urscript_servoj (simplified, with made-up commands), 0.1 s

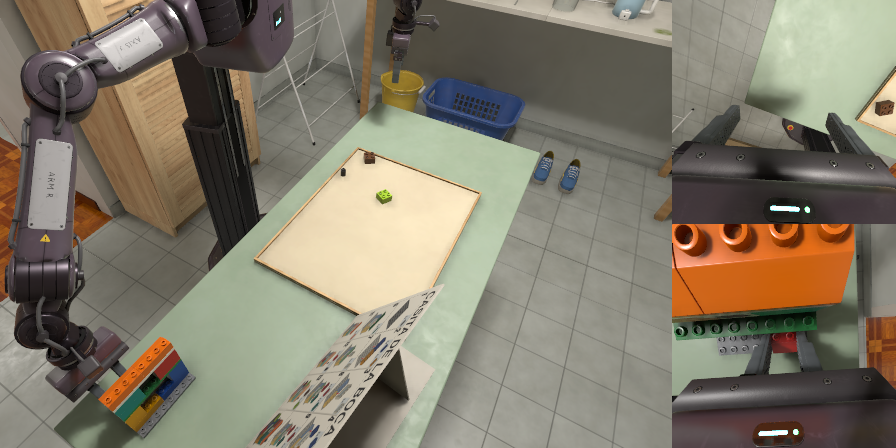R joints 96 118 -146 54 -24 34 -113, 43 -778 31, 32 -11 -94, -32 -95 0, 31. L joints -48 130 28 120 -54 10 149, 403 280 178, 0 0 -100, 0 -100 0, 110. Torso joints 799. Base. Camera 478 -962 795, -14 66 -74, 97 22 1
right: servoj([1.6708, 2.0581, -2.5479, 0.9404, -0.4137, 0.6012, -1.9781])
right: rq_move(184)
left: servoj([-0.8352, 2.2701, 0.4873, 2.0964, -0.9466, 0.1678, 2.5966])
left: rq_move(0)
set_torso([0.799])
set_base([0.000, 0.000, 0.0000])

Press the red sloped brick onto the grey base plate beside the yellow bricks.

right: servoj([1.7326, 2.0646, -2.5598, 0.9079, -0.4662, 0.5936, -2.0319])
right: rq_move(255)
left: servoj([-0.8326, 2.2720, 0.4898, 2.0981, -0.9494, 0.1703, 2.6001])
set_torso([0.798])
set_base([0.000, 0.000, 0.0002])
